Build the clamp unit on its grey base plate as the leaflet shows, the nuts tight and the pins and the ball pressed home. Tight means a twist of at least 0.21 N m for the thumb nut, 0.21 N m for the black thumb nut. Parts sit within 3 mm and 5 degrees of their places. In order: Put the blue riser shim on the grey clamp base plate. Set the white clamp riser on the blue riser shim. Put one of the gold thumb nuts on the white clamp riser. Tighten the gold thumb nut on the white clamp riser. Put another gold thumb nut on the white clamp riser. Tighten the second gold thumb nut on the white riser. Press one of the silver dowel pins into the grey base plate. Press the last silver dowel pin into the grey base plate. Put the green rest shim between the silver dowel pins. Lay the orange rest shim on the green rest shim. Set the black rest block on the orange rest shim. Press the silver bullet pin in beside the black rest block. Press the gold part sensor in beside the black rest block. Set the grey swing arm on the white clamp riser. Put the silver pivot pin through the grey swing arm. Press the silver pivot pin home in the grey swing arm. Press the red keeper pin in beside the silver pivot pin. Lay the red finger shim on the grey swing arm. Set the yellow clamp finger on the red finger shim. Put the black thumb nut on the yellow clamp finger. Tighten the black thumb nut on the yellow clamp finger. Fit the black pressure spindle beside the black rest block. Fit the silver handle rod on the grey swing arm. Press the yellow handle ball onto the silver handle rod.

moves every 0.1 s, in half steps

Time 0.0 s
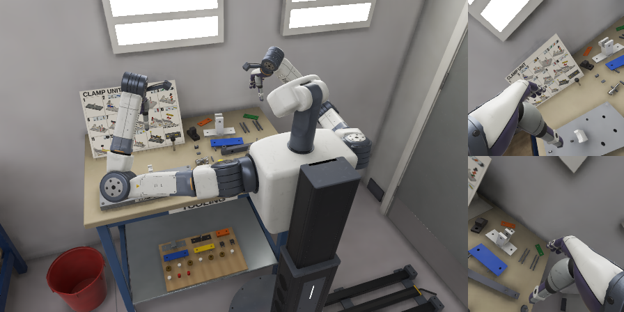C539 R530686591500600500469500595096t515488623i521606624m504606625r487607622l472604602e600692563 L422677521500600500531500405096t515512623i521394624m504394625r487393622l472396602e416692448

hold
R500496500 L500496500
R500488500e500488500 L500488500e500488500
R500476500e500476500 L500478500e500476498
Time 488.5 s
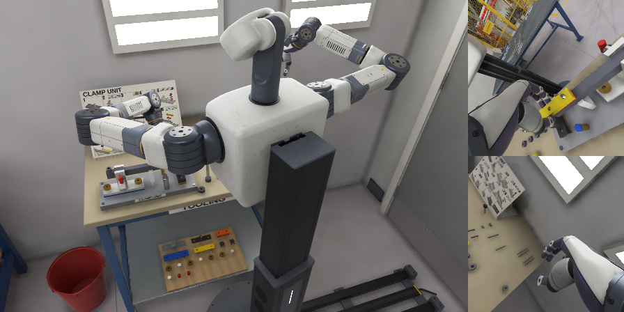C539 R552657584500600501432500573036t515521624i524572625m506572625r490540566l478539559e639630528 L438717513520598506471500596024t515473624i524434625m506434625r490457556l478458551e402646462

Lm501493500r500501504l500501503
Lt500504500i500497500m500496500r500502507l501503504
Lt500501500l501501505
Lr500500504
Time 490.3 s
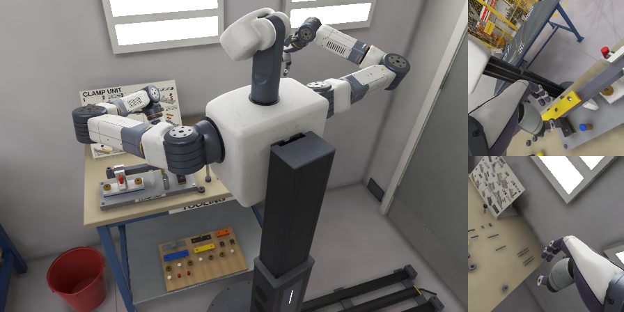C539 R552657584500600501432500573036t515521624i524572625m506572625r490540566l478539559e639630528 L438711513520598506471500596036t515479624i524428625m506428625r490460566l479461560e401643462

Lt500521501i496477501m499524477
Lt500528499i495472498m500526458
Lt501524497i494479496m502516461
Li495489497m501505478
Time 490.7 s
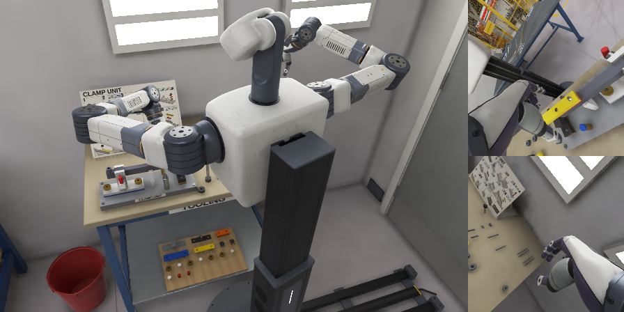C539 R552657584500600501432500573036t515521624i524572625m506572625r490540566l478539559e639630528 L438711513520598506471500596067t515509624i517396625m506457581r490460566l479461560e401643462

Lm500502493
Lm500499495
Lt500498500i500501500m500499496
L500492500t500484501i500511501
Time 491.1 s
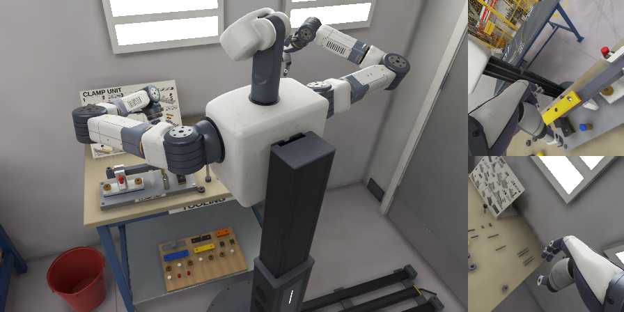C539 R552657584500600501432500573036t515521624i524572625m506572625r490540566l478539559e639630528 L438711513520598506471500596068t516510624i515396624m506456574r490460566l479461560e401643462

L500478500i500512501
L504462498498492502500t500486501i500515501
L512452497496482502500t500487500i500514500
L519458494494472501500t500486500i500513500e493482491
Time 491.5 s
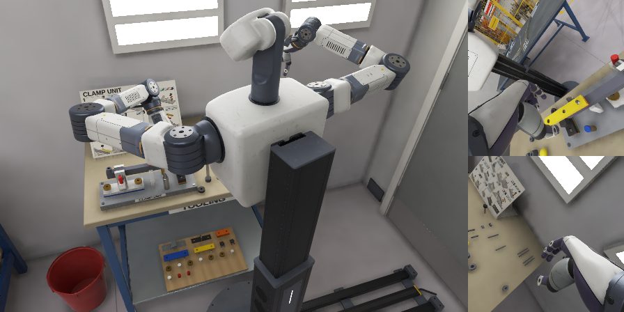C539 R552657584500600501432500573036t515521624i524572625m506572625r490540566l478539559e639630528 L440703512519598506463501593039t516490625i515416625m506457574r490460566l479461560e400641461

L523476495492466501500t500494500i500511500e493488489
L525494493492464501500t500489499i501511500m500500499r500500499l500500499e493496489
L525504493492462501500t500498500i500504500m500500501r500499500l500501500
L525506493492462501500t499498500m500500501
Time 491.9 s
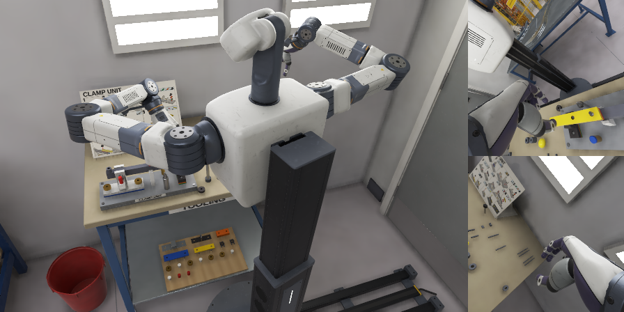C539 R552657584500600501432500573036t515521624i524572625m506572625r490540566l478539559e639630528 L444701511516599505443505582024t515480624i516426625m506457574r490460565l479461559e398639458

L525506495492462501500i499498500r500500501
L525508493492462501500
L525508493494462501500l500499500
L525508493494464503500e490498479
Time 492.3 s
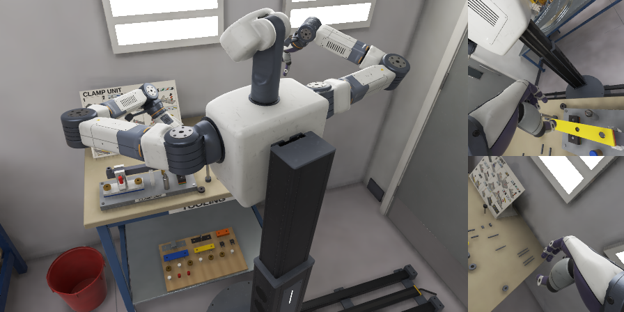C539 R552657584500600501432500573036t515521624i524572625m506572625r490540566l478539559e639630528 L450703510514599503421509561026t515482625i515425625m506457575r490460566l478461560e396641454

L525508493494464503500
L525508495496462502500
L525508495496462502500
L525506493496462502500
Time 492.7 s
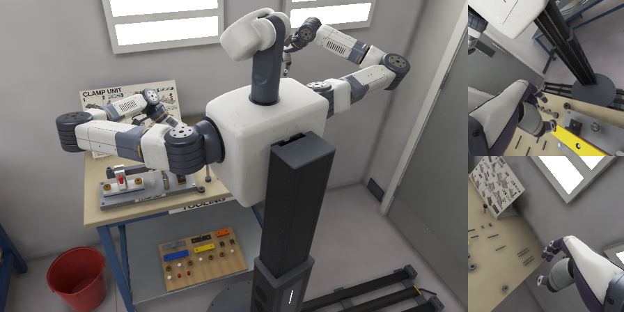C539 R552657584500600501432500573036t515521624i524572625m506572625r490540566l478539559e639630528 L454704509511599503409509541026t515482625i515425625m506457575r490460566l478461560e395642450

L525506493496464504500
L525508493496462504500e492494479
L525510493496462502500e492492479
L525512493496462502500
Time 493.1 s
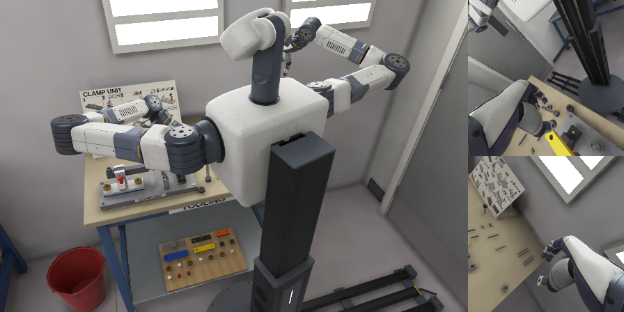C539 R552657584500600501432500573036t515521624i524572625m506572625r490540566l478539559e639630528 L460706507508600502401508511026t515482625i515425625m506457575r490460566l478461560e393641445

L525514495498464504500
L525516495498464504500
L525520495498464504500
L523524493498464504500
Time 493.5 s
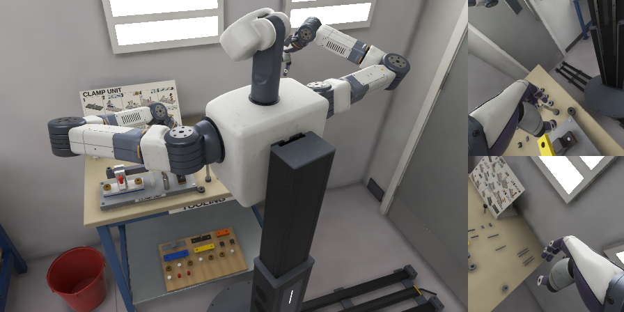C539 R552657584500600501432500573036t515521624i524572625m506572625r490540566l478539559e639630528 L465710506505600501401505486026t515482625i515425625m506457575r490460566l478461560e392640443

L523528493498464504500e498494496
L525536493498464502500e501490506
L525546495498464502500e503494512
L523558495500466504500e504508515
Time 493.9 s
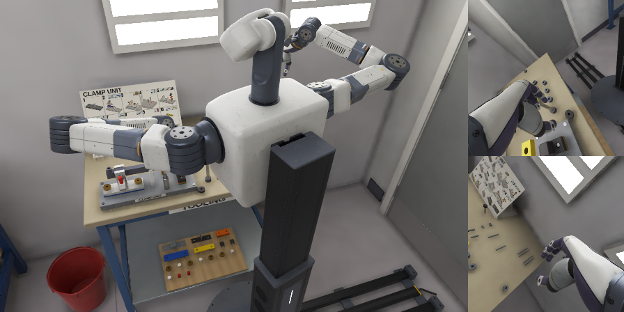C539 R552657584500600501432500573036t515521624i524572625m506572625r490540566l478539559e639630528 L469718505502600500408502461026t515482625i515425625m506457575r490460566l478461560e392639443

L521574494500468504500
L519582494500474502500
L513586495500480502500
L506578499500488502500
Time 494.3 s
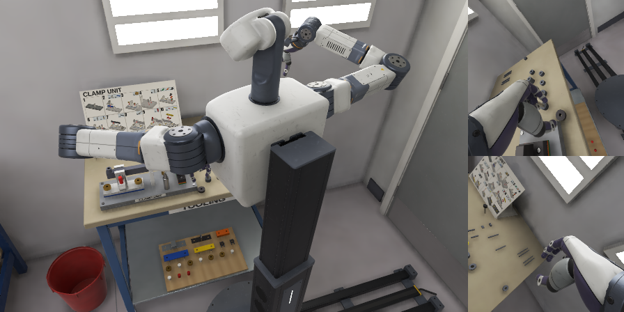C539 R552657584500600501432500573036t515521624i524572625m506572625r490540566l478539559e639630528 L473735503500600499416500446026t515482625i515425625m506457575r490460566l478461560e394648446

L502564500
L502546500
L500530500
L500516500
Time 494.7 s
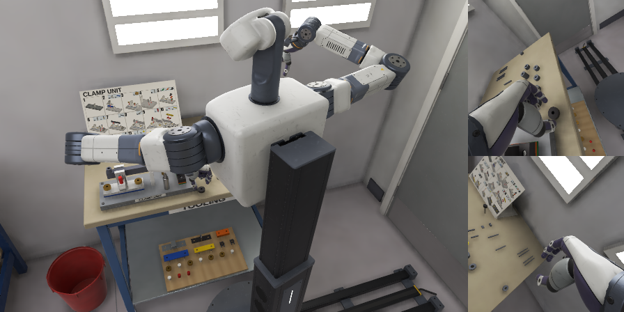C539 R552657584500600501432500573036t515521624i524572625m506572625r490540566l478539559e639630528 L473744503500600499416500445026t515482625i515425625m506457575r490460566l478461560e396655447

hold
hold
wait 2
L500506500
L500514500
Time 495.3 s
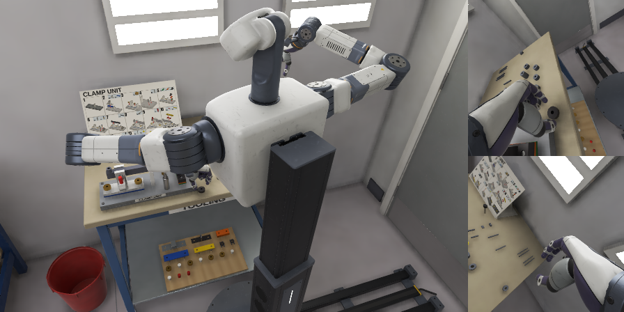C539 R552657584500600501432500573036t515521624i524572625m506572625r490540566l478539559e639630527 L473745504500600500416500445026t515482625i515425625m506457575r490460566l478461560e397656447

L500522500
L500524500
L500518502502498500500
L500512502
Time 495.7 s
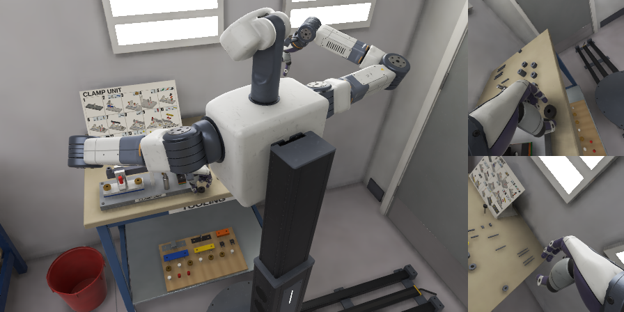C539 R552657584500600501432500573036t515521624i524572625m506572625r490540566l478539559e639630527 L473749504500600500417500445026t515482625i515425625m506457575r490460566l478461560e398658447

L500506500
hold
hold
Lt500495500i500505500
hold
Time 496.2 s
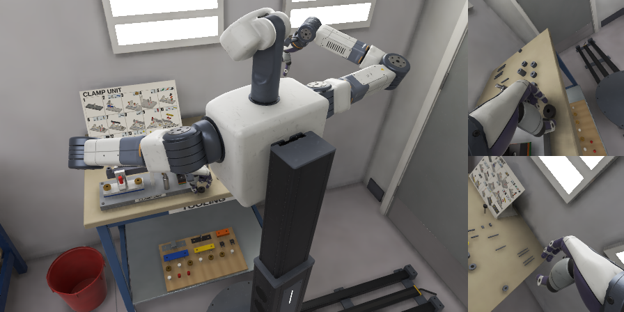C539 R552657584500600501432500573036t515521624i524572625m506572625r490540566l478539559e639630527 L473749504500600500417500445025t515481625i515426625m506457575r490460566l478461560e398659447

Lt500495500i500505500
Lt500495500i500505500
Lt500495500i500505500
Lt500495500i500505500
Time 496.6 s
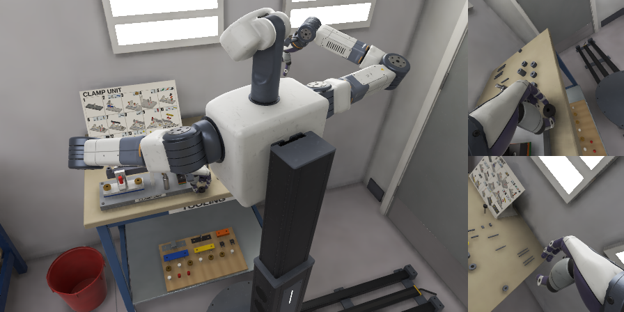C539 R552657584500600501432500573036t515521624i524572625m506572625r490540566l478539559e639630527 L473749504500600500417500445015t515474625i515432626m506457575r490460566l478461560e398659447

Lt500499500i500501500
Lt501495499i501505499m500500499r500500499l501500499
Lt501490497i501509497m500500497r500500497l501500497
Lt501488497i501512497
Li501511497m500500497r500500497l501500497
L500498500t500490498i501510498m500500497r500500497l501500498
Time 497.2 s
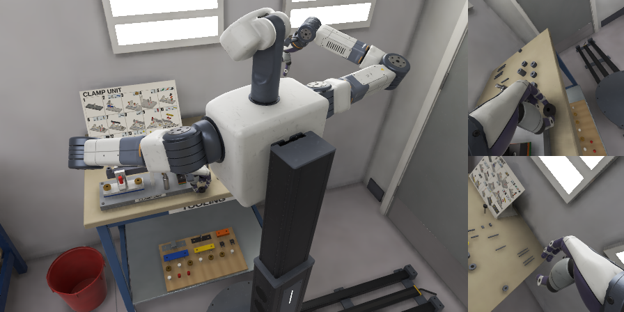C539 R552657584500600501432500573036t515521624i524572625m506572625r490540566l478539559e639630527 L473749504500600500417500445013t515473624i515434625m506456572r490460563l479461557e398659447

L500494500t500494499i501506499m500500497r500500497l500500498
L500486500t500495499i501505499m500500497r500500497l500500498
L500480500m500500497r500499498l500499498
L500478500e495480506
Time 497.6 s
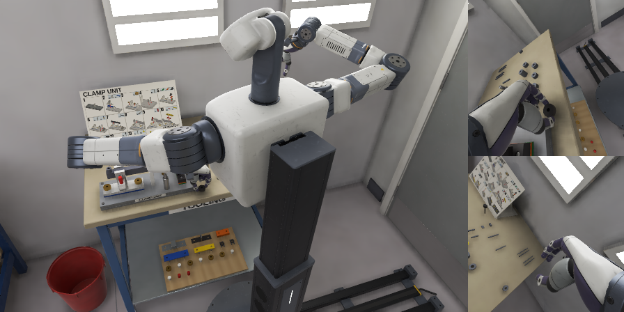C539 R552657584500600501432500573036t515521624i524572625m506572625r490540566l478539559e639630527 L473747504500600501417500445014t515474624i515433625m506456568r490460560l479460554e397658447

L500478500r500498499e495480506
L500482500e496484502
L500488500e498492500
L500494500e500498500
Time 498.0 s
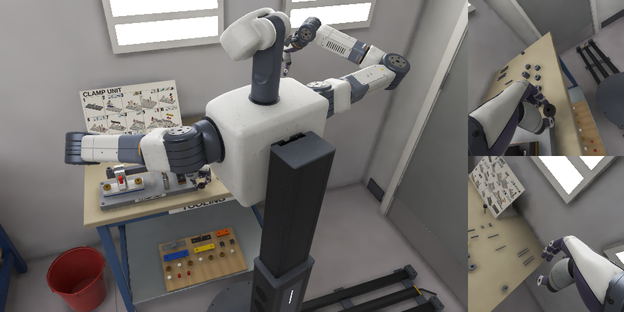C539 R552657584500600501432500573036t515521624i524572625m506572625r490540566l478539559e639630528 L473743504500600500417500444014t515474624i515433625m506456567r490458559l479460553e396655447

Le500500500
hold
hold
L500486500
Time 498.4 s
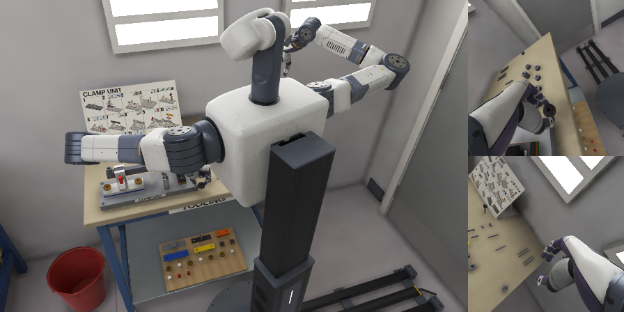C539 R552657584500600501432500573036t515521624i524572625m506572625r490540566l478539559e639630528 L473743504500600500417500445014t515474624i515433625m506456567r490458559l479460553e396655447

L496468500
L490438501
L480416502
L463404504498502498500t501494499
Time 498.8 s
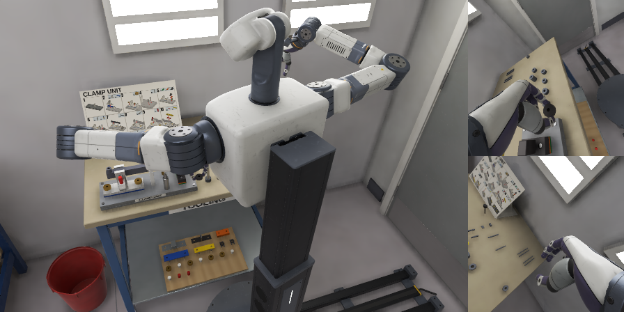C539 R552657584500600501432500573036t515521624i524572625m506572625r490540566l478539559e639630528 L470729504500600501417501445014t515474624i515433625m506456567r490458559l479460553e394647445

L447402506
L433408508t501493498i501507498
L425418508t501491498i501508498m500499498r500500499l500499499
L412428510t501490498i501509498r499499498
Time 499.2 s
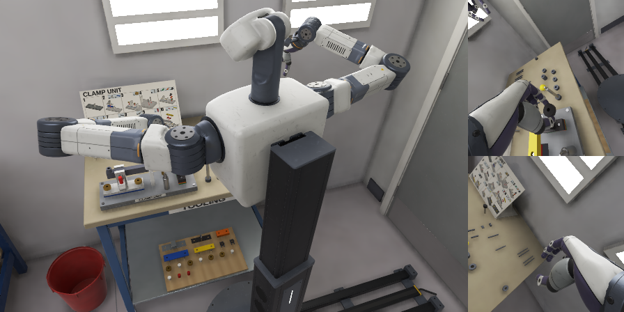C539 R552657584500600501432500573036t515521624i524572625m506572625r490540566l478539559e639630527 L458713505501600500416501445014t515473624i515433625m506456566r490458559l479459553e390635434

L404436511t501489498i501510498m500499498l500499498
L400444513t501488497i501511497m500500498r500499498
L402456511t501490497m500500498
L406478512t501489497i502512497e500496478
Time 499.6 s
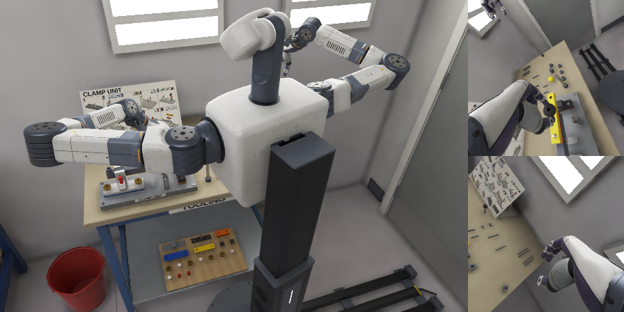C539 R552657584500600501432500573036t515521624i524572625m506572625r490540566l478539559e639630527 L436701508501600500416501445013t515473624i515434625m507455563r490457556l478458551e389632423

L416502511498502500500i502511497e499502490
L443526508t500492498i501507498e500510498
L469542505t500495499i501505499m500500501e500516502
L488538501m500500502r500501501l500501501
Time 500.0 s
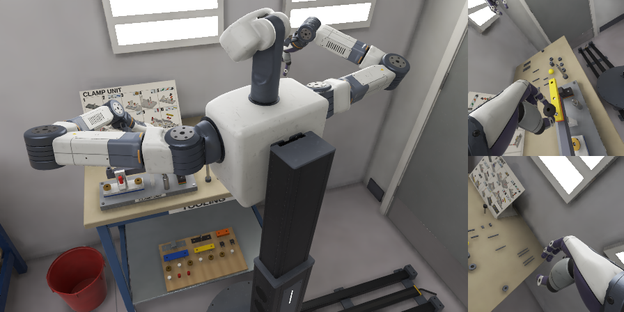C539 R552657584500600501432500573036t515521624i524572625m506572625r490540566l478539559e639630528 L425706509502600499416501446014t515473624i515433625m507455563r490457556l478458551e389634422

L496526500m500500503r500501502l500501502
hold
L502504500
hold
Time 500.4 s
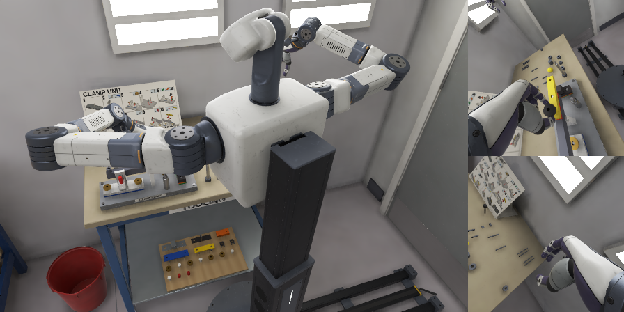C539 R552657584500600501432500573036t515521624i524572625m506572625r490540566l478539559e639630528 L425708509501600499416501446014t515473624i515433625m507455566r490458558l478459553e389635423

hold
hold
L500504502
L500506502
L500506502
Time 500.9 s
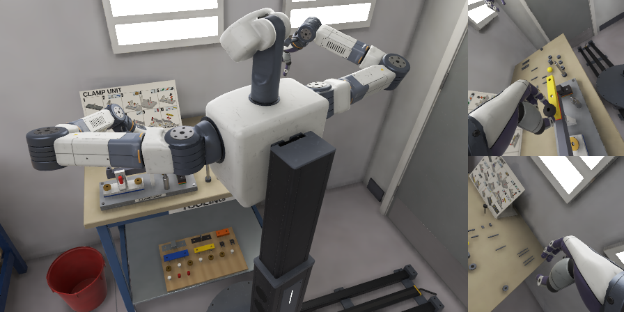C539 R552657584500600501432500573036t515521624i524572625m506572625r490540566l478539559e639630528 L425709509501600499416501446014t515473624i515433625m507455566r490458558l478459553e389636424

L500502500502500500500
L500500500
hold
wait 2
L500502500
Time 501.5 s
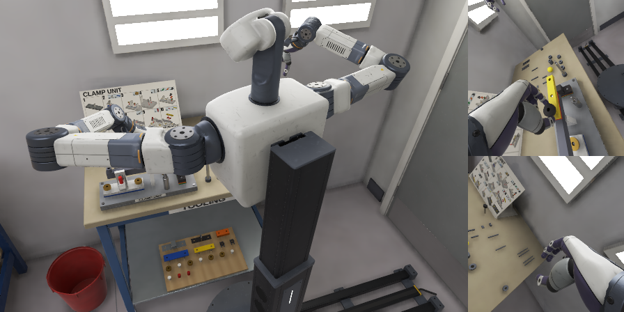C539 R552657584500600501432500573036t515521624i524572625m506572625r490540566l478539559e639630528 L425710509501600500416501446014t515473624i515433625m507455566r490458558l478459553e389636423

L500506500
L500510500
L500512500
L500512500
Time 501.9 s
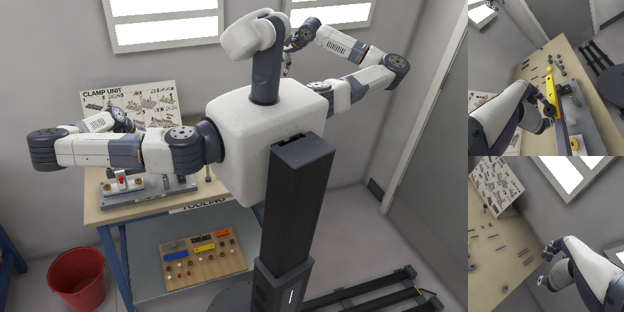C539 R552657584500600501432500573036t515521624i524572625m506572625r490540566l478539559e639630528 L425711509501600500416501446014t515473624i515433625m507455566r490458558l478459553e389637424

L500510500
L500498500t501494499i501506499r500500501l501500501
Lt501493499i500507499r499500500l501500500
hold
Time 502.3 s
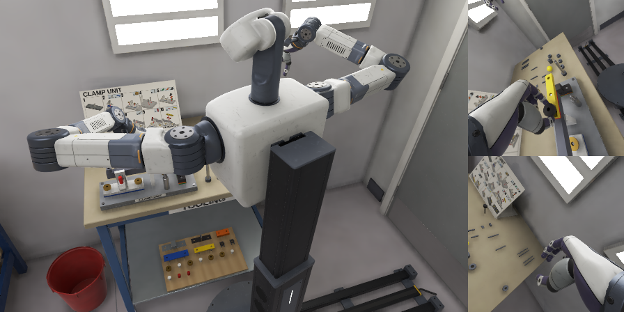C539 R552657584500600501432500573036t515521624i524572625m506572625r490540566l478539559e639630528 L425712510501600500416501446014t515473624i515433625m507455566r490458559l479459554e389637424

Li501508498m500500499
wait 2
Lt501490498i501510498m500500501r500500501l500500501
Lt500501500i500499500m500500502r500500502
Lt500505500i500495500m500500503l500500502
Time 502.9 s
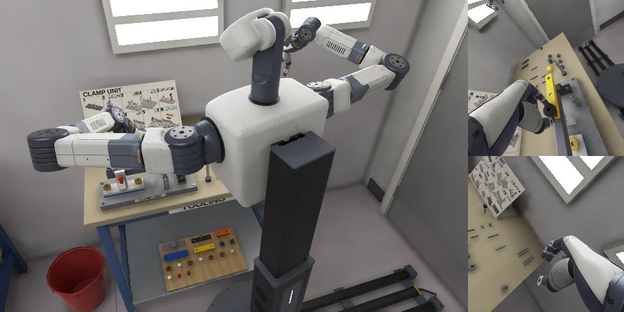C539 R552657584500600501432500573036t515521624i524572625m506572625r490540566l478539559e639630528 L425712510501600500416501446014t514473625i515434626m507456566r490458560l478459554e389637424

Lm500500503r500500502l501501502
Lt501503500i499497500m500500503r500501502l501501502
Lt502501500r500501502
Lm500500502r500500502l500500501
Lt501496500i500504500l500500501
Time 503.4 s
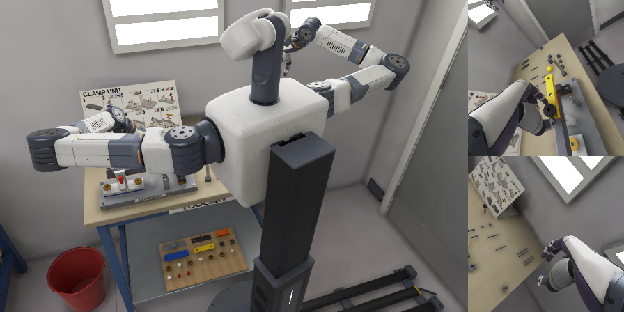C539 R552657584500600501432500573036t515521624i524572625m506572625r490540566l478539559e639630528 L425711510501600500416501446020t516477625i514429626m507456570r490459563l478460557e389637424

Lt500490499i501510499l500500501
Lt500485497i502516497m500500501r500500501
Lt497486497i502515497l501500501
Lm500500501r500500501
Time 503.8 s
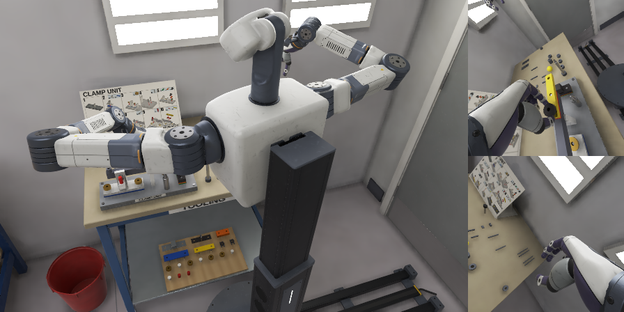C539 R552657584500600501432500573036t515521624i524572625m506572625r490540566l478539559e639630528 L425711510501600500416501446012t514472624i515434626m507456571r490459564l479460558e389637424

Lt497487497i503514496
Lt497486497i504514496r500500501
Lt497485497i506514496
Lt497484497i505515496m500500501
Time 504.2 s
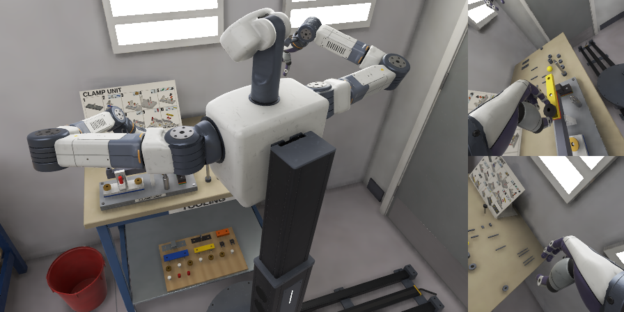C539 R552657584500600501432500573036t515521624i524572625m506572625r490540566l478539559e639630528 L425711510501600500416501446010t508470624i520435626m507456572r490459565l479460558e389637424

Lt498484498i504515496
Lt500484498i502516496
Lt502485499i500516496
Lt497500500i504504499
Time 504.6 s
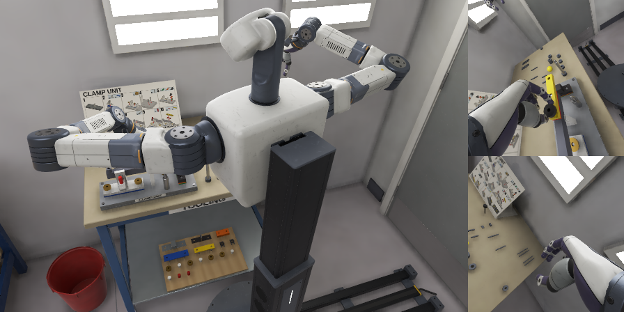C539 R552657584500600501432500573036t515521624i524572625m506572625r490540566l478539559e639630528 L425711510501600500416501446001t500464624i528438626m507456572r490459565l479460558e389637424

Lt496503500i504501499
L498502498t496505500i505499499l500500501
Lt499506501i501497500
Lt506508500i494494500
